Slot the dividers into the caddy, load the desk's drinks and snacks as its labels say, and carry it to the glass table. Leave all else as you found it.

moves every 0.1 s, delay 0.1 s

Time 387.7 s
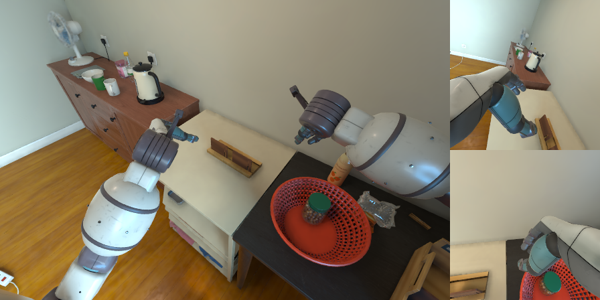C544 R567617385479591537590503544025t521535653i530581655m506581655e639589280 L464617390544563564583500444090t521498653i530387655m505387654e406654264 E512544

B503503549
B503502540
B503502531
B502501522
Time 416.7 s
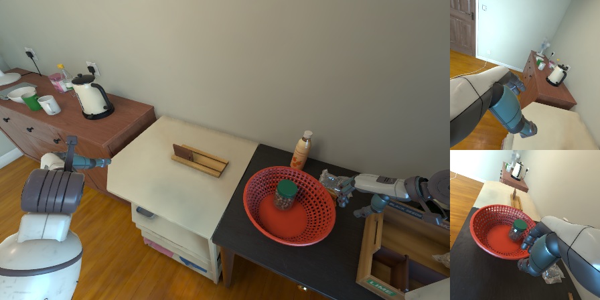C544 R599650341488599501440492579026t521535653i530581654m506581654e673534243 L397617358511563577599500486090t521498653i530387655m505387654e401654221 E486544

R468500524501507500500e499520525
R464501525500508500500e498526528
R460501527500509500500
R456500527501510500500
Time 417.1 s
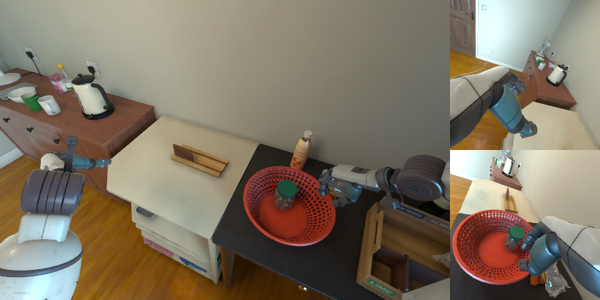C544 R584650351488599502448492585026t521535653i530581654m506581654e672543255 L397617358511563577599500486090t521498653i530387655m505387654e401654221 E486544

R453501527501511500500
R451500527501511500500
R451500527501511500500
R451500527501510500500
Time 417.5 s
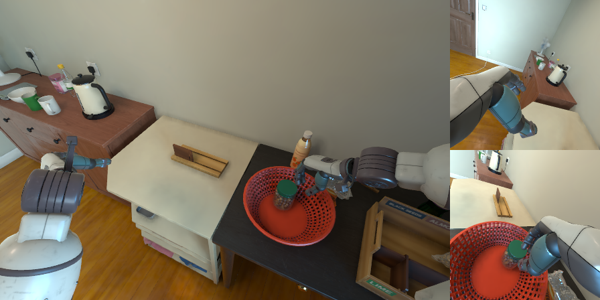C544 R564650362487599504461491591026t521535653i530581654m506581654e667553275 L397617358511563577599500486090t521498653i530387655m505387654e401654221 E486544

R451501527500510500500
R451501527500510500500
R451501526500510500500
R451501526501510500500
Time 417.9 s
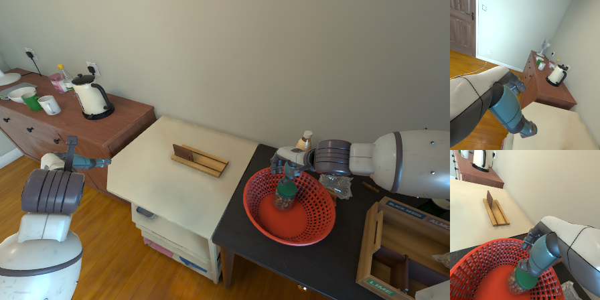C544 R543650373487599506474491596026t521535653i530581654m506581654e655563295 L397617358511563577599500486090t521498653i530387655m505387654e401654221 E486544

R451502526501510499500e460522550
R450501526501510499500e456520549
R450501527500510500500e453520546
R450500527500511500500e451520542
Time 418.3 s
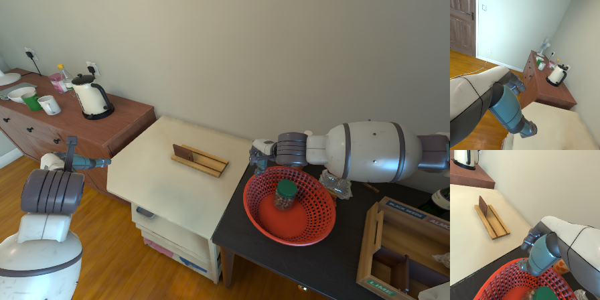C544 R523650384488599508488491599026t521535653i530581654m506581654e638572315 L397617358511563577599500486090t521498653i530387655m505387654e401654221 E486544

R451502527500510500500e449518539
R451500527501510500500e447516536
R451501527501510500500e445516533
R451502528501510500500e443515530
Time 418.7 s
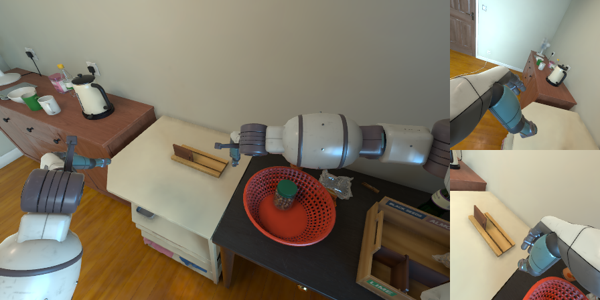C544 R502650395488599509503491600026t521535653i530581654m506581654e616579330 L397617358511563577599500486090t521498653i530387655m505387654e401654221 E486544

R451503529501510500500e442513527
R452502530501510500500e441511524
R452502530501510500500e440510521
R453502531501510500500e439508518
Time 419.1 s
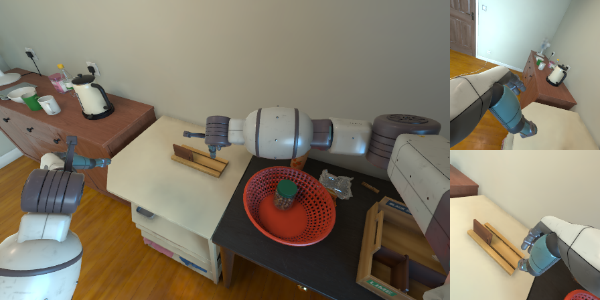C544 R482651407489599510518492598026t521535653i530581654m506581654e592583340 L397617358511563577599500486090t521498653i530387655m505387654e401654221 E486544

R453503532501510500500e437506514
R454503533501510500500e436505511
R454503534501510500500e434504508
R454504533501509500500e432503505
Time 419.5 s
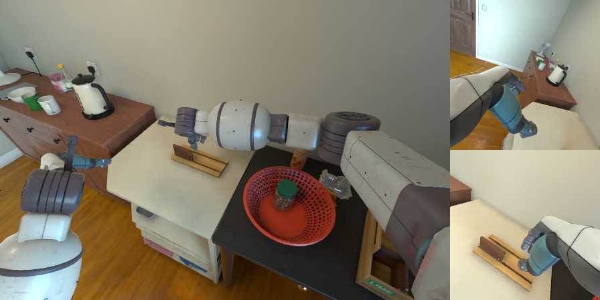C544 R462651420490599512532492594026t521535653i530581654m506581654e565585346 L397617358511563577599500486090t521498653i530387655m505387654e401654221 E486544

R458507531501509500500e434502501
R468516524502507500500e446505496
R480524516502505500500e462509494
R492518507e482508495
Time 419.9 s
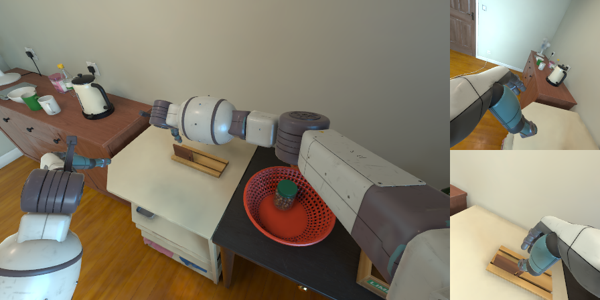C544 R447656430492599513542492590026t521535653i530581654m506581654e542587345 L397617358511563577599500486090t521498653i530387655m505387654e401654221 E486544

R499506503
hold
hold
hold
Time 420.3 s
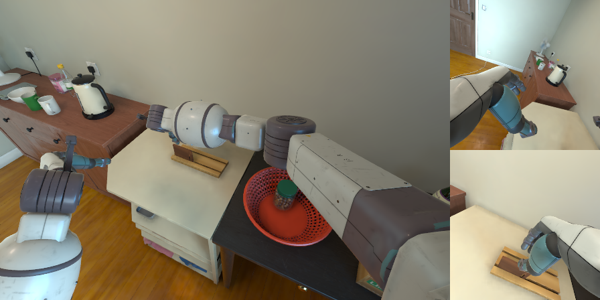C544 R445658432492599514543491590026t521535653i530581654m506581654e540588345 L397617358511563577599500486090t521498653i530387655m505387654e401654221 E486544

hold
R500500501
R500501501
hold
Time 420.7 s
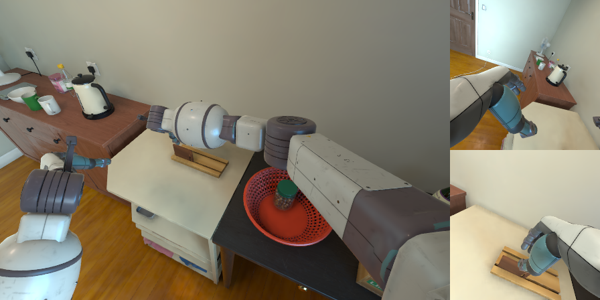C544 R445659432492599514543491590026t521535653i530581654m506581654e541588344 L397617358511563577599500486090t521498653i530387655m505387654e401654221 E486544

hold
R501511500
R502522499
R502529499
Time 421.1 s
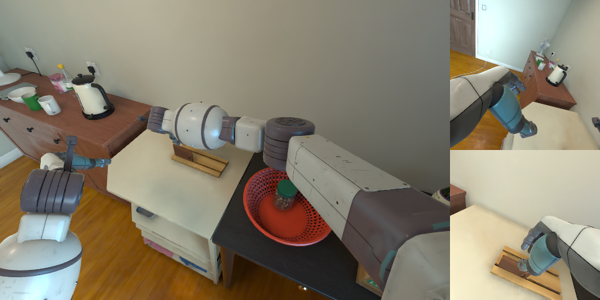C544 R446663432492599514543491590026t521535653i530581654m506581654e540590344 L397617358511563577599500486090t521498653i530387655m505387654e401654221 E486544

R502524501
R501522500e496507496
R501521500e496506497
R500518500e495507496
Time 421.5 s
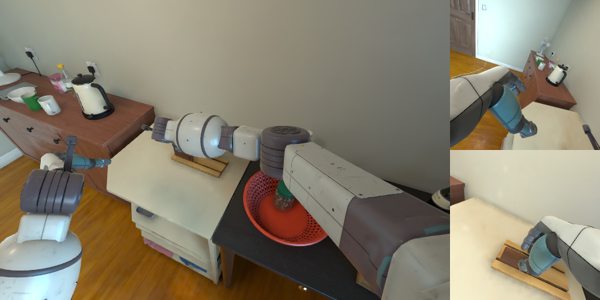C544 R446673432492599514543491590026t521535653i530581654m506581654e538594342 L397617358511563577599500486090t521498653i530387655m505387654e401654221 E486544

R500517500e495507495
R500511500
hold
hold
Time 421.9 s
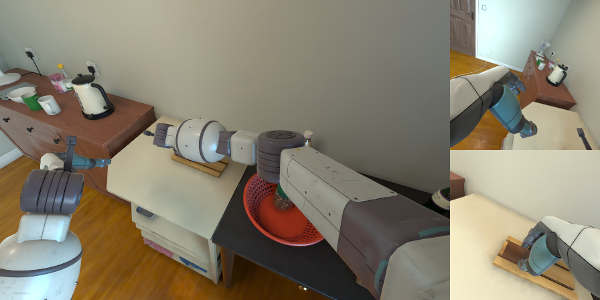C544 R446678432492599514543491590026t521535653i530581654m506581654e536596340 L397617358511563577599500486090t521498653i530387655m505387654e401654221 E486544

R500499500
hold
hold
Rt500504500i500497500m500497500
Rt500505500i500496500m500496500
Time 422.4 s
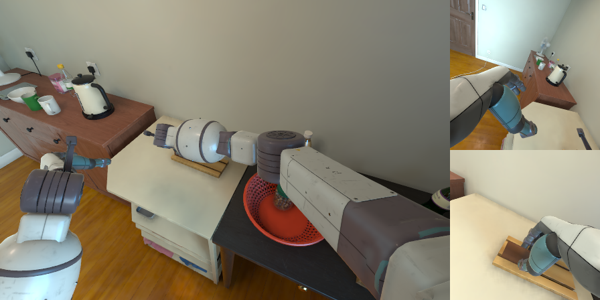C544 R446677432492599514543491590025t521536653i530581654m506581654e536596340 L397617358511563577599500486090t521498653i530387655m505387654e401654221 E486544

Rt500505500i500496500m500496500
Rt500504500i500496500m500495500
Rt500504500i500496500m500496500
Rt500504500i500495500m500495500
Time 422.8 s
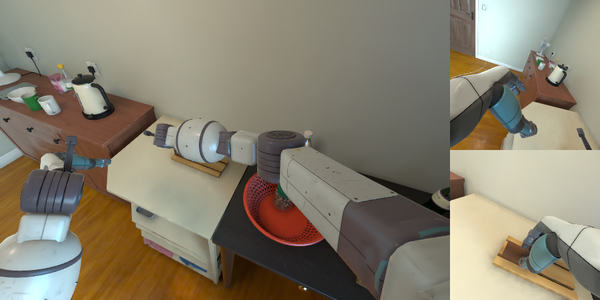C544 R446677432492599514543491590013t521541653i530575655m506575654e536596340 L397617358511563577599500486090t521498653i530387655m505387654e401654221 E486544

Rt500504500i500495500m500495500
Rt500504500i500495500m500495500
Rt500504500i500495500m500495500
Rt500502500i500495500m500495500
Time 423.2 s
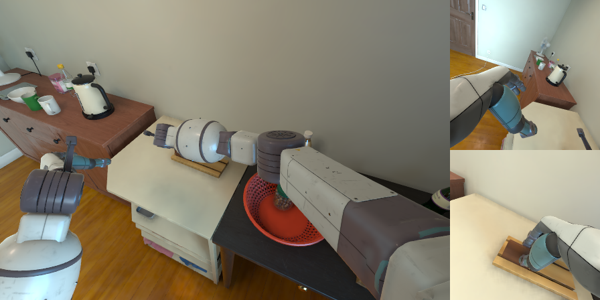C544 R446677432492599514543491590004t521545653i530570655m506569655e536596340 L397617358511563577599500486090t521498653i530387655m505387654e401654221 E486544

Rt500504499i500497499m500499499
Rt501513496i500493497m500497498
Rt503522492i499489495m500495497
Rt503523491i499486494m501493497
